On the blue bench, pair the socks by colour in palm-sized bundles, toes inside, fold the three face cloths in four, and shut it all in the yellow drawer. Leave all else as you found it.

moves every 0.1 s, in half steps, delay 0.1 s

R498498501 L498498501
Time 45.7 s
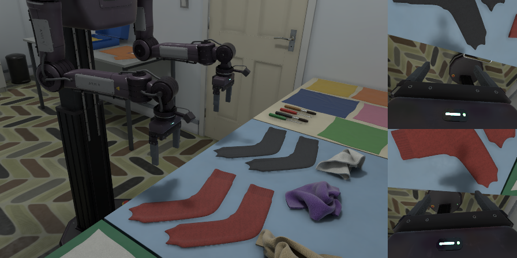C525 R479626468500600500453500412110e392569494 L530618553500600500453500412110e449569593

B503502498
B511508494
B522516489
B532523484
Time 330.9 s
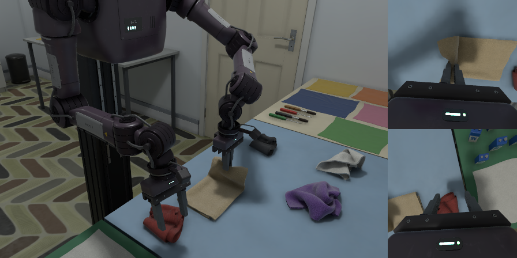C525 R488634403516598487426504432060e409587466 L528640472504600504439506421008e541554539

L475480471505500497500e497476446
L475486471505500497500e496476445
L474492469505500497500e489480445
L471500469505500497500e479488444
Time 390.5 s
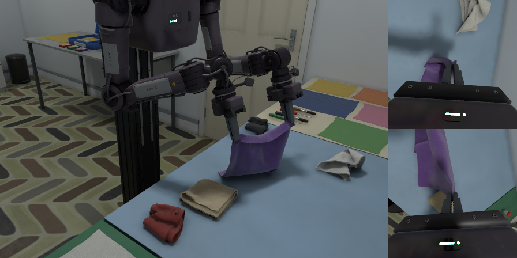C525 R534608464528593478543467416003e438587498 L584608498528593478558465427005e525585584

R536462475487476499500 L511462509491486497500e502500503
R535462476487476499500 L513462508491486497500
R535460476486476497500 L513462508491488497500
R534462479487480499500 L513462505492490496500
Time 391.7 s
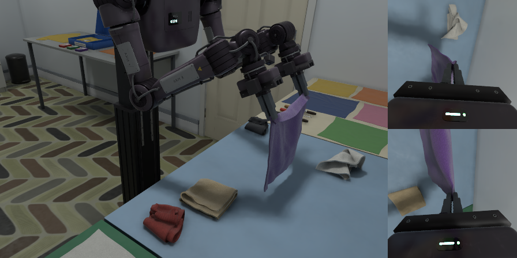C525 R555586451540586469568450447003e463583490 L593586500540587470569450447005e531584584

hold
R497498499
L498498501
hold
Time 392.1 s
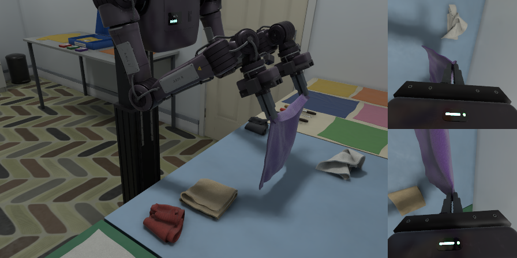C525 R555586451540586469568450447003e463583490 L592586500540587470569450447005e531584584

hold
hold
hold
hold
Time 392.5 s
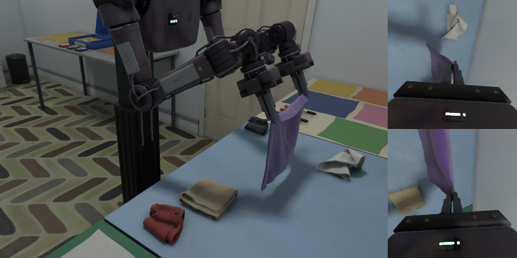C525 R555586451540586469568450447003e463583490 L592586500540587470569450447005e531584584

hold
hold
hold
hold
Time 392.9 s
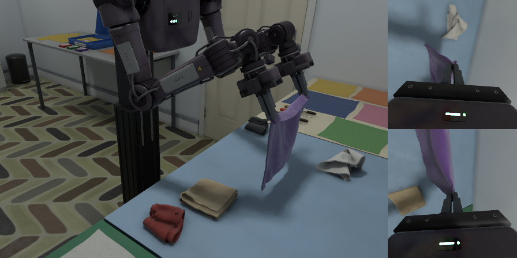C525 R555586451540586469568450447003e463583490 L592586500540587470569450447005e531584584

hold
hold
hold
hold
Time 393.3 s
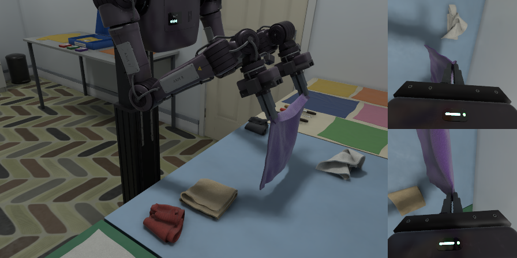C525 R555586451540586469568450447003e463583490 L592586500540587470569450447005e531584584

hold
hold
hold
hold
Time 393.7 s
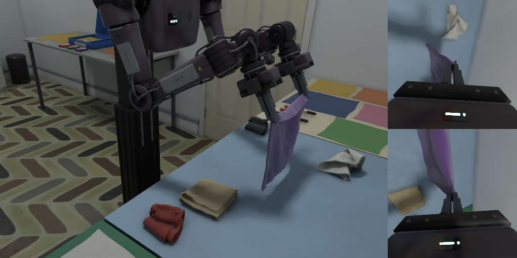C525 R555586451540586469568450447003e463583490 L592586500540587470569450447005e531584584

hold
hold
hold
hold
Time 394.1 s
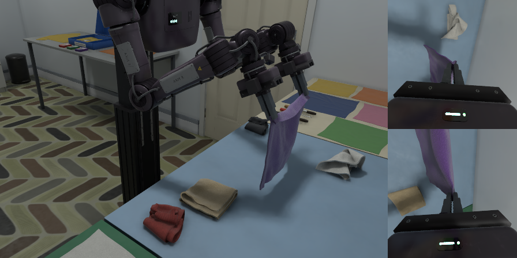C525 R555586451540586469568450447003e463583490 L592586500540587470569450447005e531584584

hold
hold
hold
hold
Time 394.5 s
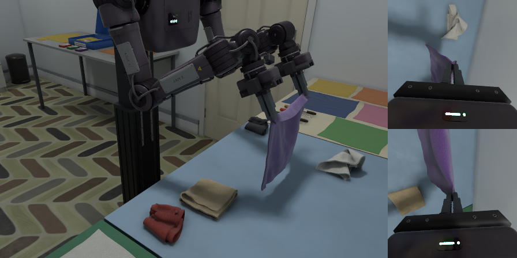C525 R555586451540586469568450447003e463583490 L592586500540587470569450447005e531584584

hold
hold
hold
hold
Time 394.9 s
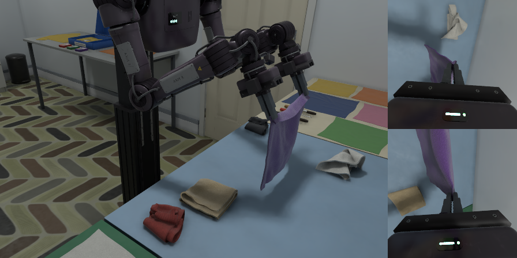C525 R555586451540586469568450447003e463583490 L592586500540587470569450447005e531584584

R497502502 L497502502
R488520508501498502500 L490518510501500502500
R479538515 L482536520
R472544519501500502500 L476544526501500502500
R470542520502500503500 L474544525501500502500
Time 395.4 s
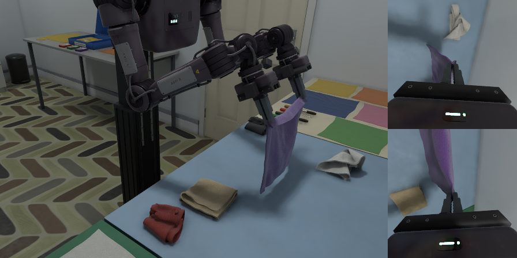C525 R553590453539587470569451447003e459584490 L591590502539587470569451447005e528584587

R470542523 L471542525501500502500
R468542524502498503500 L469542526502500503500
R465540527503498505500 L466540528503500505500
R463538530503500505500 L463538530503500505500
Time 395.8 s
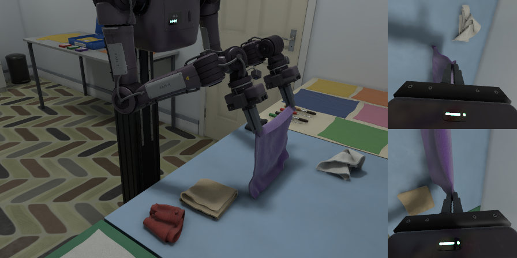C525 R546600458537588471570453446003e448586489 L585600507537588471570453446005e522586595

R458538534503500505500 L458536534503500505500
R455536533503500505500 L453536534503500505500
R453536537505500507500 L452536536506500505500
R451534538505498507500 L453534537506498505500
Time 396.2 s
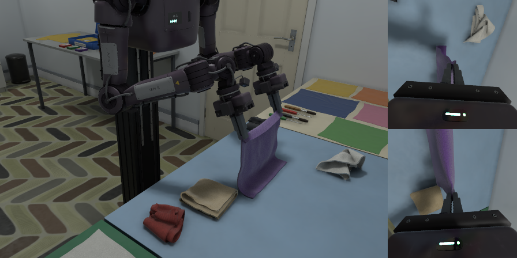C525 R537609465534590473571457445003e437586489 L576609514534590473572457445005e515585605

R453534537506498505500 L453534537503498505500
R452532536505500507500 L451532538503500505500
R448534541505500507500 L448532541505500507500
R444534543505500507500 L444532543505500507500
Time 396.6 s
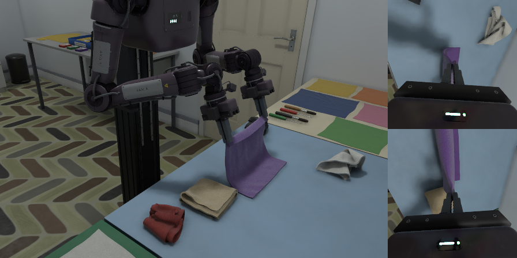C525 R527616473530592477573462444003e426585489 L565616523530592477573462444005e511582616

R441532545505500507500 L441532545505500507500
R440532546505500507500 L440530546503500505500
R444532546506498505500 L443530544505500504500
R451530541506498505500 L449528539506500505500
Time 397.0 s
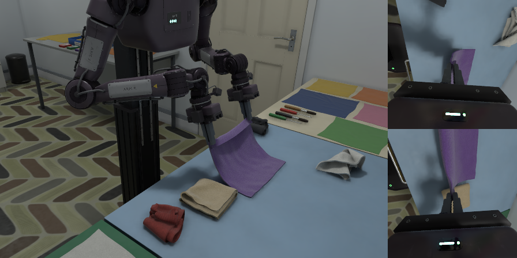C525 R514624482526594479575467442003e414580482 L552624532526594480575467443005e507577628

R463526530505500507500 L464526529505500507500
R478520517503500505500 L478522517505500507500
R497516502505500507500 L497516502505500507500
R517514489506500508500 L514512488505500507500
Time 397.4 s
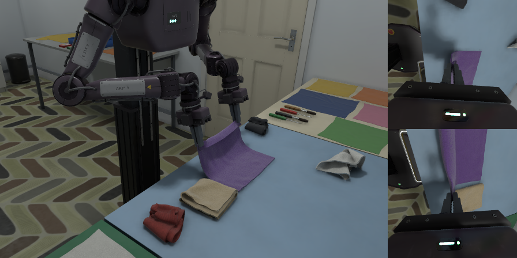C525 R506629489522596483576472442003e409576477 L544630539522596483576472442005e506573633

R532512476506500508500 L531510474505500507500
R544510465505500507500 L545510467507500507500
R548510460506500508500 L551510461507500507500
R551512461506500508500 L551512461505500507500
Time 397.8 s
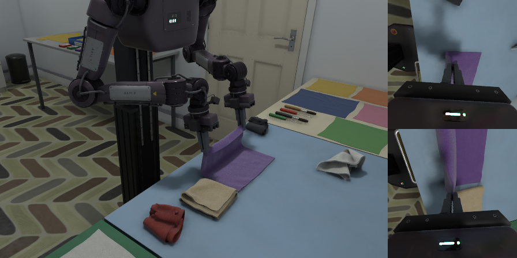C525 R512632484517598487578479441003e417583493 L551632534517598487578479441005e501580620

R547520466506500508500 L546520464506500508500
R541526467506500508500 L541526467506500508500
R541534467507500507500 L541534467506500508500
R539536468506500508500 L537536470507500507500
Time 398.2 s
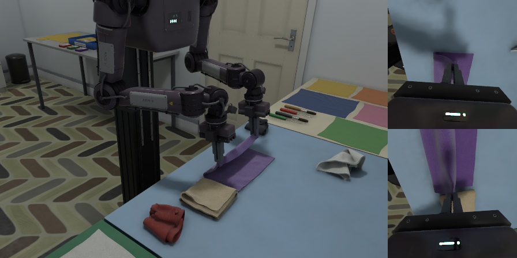C525 R523637475510599492579487440003e434587499 L562637525510599492579487440005e503586603

R522522480 L524522481
L508506494500500500500
R497498502
hold
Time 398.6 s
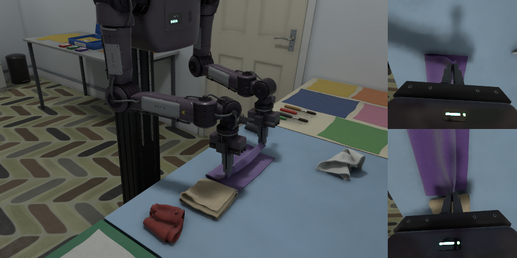C525 R529643471506600494579491440003e442587495 L568643520507600495579492439005e507587594

R498498501
hold
R502500499 L502500499
L502500499
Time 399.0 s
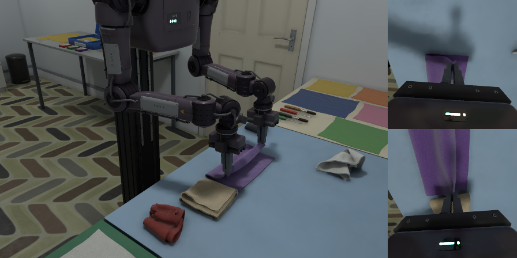C525 R529642471507600494579491440003e442587495 L567642521507600495579491439005e507587594

hold
hold
L497500502
hold
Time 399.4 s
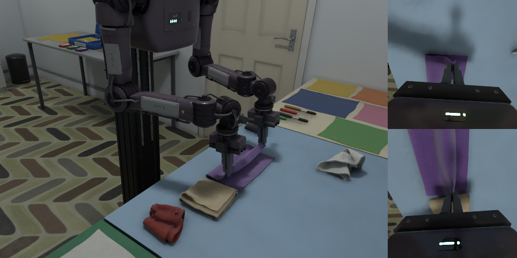C525 R529642471507600494579491440003e442587495 L568643520507600495579491439005e507587594

R503510498504500502500 L503510498502500503500
R510532490507502507500 L515530490506500508500
R515544487507500510500 L519544485507500510500
R514546488506500508500 L515546487506500508500
